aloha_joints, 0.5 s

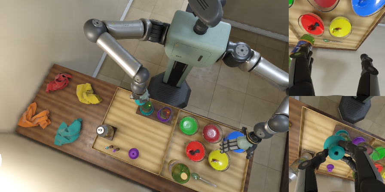R joints 132 42 -119 127 -72 25 56, 423 -195 269, -1 1 -100, -42 91 1, 37, tips 0 -29 144, 23 12 148, 0 25 147, -23 14 146. L joints 84 78 -66 115 -83 -11 35, 551 421 284, 50 1 -87, -1 100 0, 126, tips 0 75 145, 23 -74 147, 0 -74 146, -23 -74 147. Torso joints 811. Base. Camera 652 -81 1232, -25 -10 -96, -33 94 -1
[1.474, 1.361, -1.148, 2.006, -1.453, -0.198, 0.612, 1.00, 0.000, 0.075, 0.145, 0.023, -0.074, 0.147, 0.000, -0.074, 0.146, -0.023, -0.074, 0.147, 2.303, 0.728, -2.083, 2.217, -1.249, 0.437, 0.982, 0.29, 0.000, -0.029, 0.144, 0.023, 0.012, 0.148, 0.000, 0.025, 0.147, -0.023, 0.014, 0.146, 0.811, 0.000, 0.000, 0.000]

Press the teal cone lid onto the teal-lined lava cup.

[1.475, 1.363, -1.147, 2.009, -1.454, -0.195, 0.614, 1.00, 0.000, 0.075, 0.145, 0.023, -0.074, 0.147, 0.000, -0.074, 0.147, -0.023, -0.073, 0.147, 2.225, 0.611, -2.053, 2.175, -1.190, 0.405, 0.995, 0.18, 0.000, 0.007, 0.128, 0.023, -0.013, 0.136, 0.000, 0.003, 0.139, -0.023, -0.004, 0.138, 0.810, 0.000, 0.000, 0.000]
